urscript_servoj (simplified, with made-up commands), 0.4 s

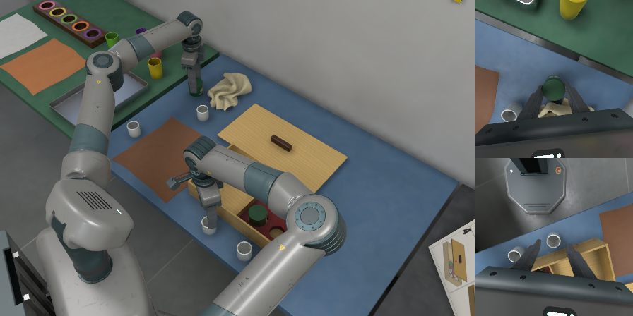R joints 114 -6 -93 109 -69 78 -59, 365 158 86, 0 0 -100, 16 99 0, 67. L joints 113 66 -118 56 101 -89 -52, 587 725 41, 0 0 -100, 63 77 0, 54. Torso joints 524. Base. Camera 118 -486 1153, 30 56 -77, 88 -48 -1
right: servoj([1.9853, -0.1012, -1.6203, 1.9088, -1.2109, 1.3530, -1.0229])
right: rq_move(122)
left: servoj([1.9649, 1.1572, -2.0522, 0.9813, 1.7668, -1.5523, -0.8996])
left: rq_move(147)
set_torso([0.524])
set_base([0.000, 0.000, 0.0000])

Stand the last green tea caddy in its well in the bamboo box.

right: servoj([1.9847, -0.1007, -1.6212, 1.9109, -1.2125, 1.3516, -1.0214])
left: servoj([2.0270, 1.1445, -2.0802, 0.9699, 1.7727, -1.5916, -0.9040])
left: rq_move(159)
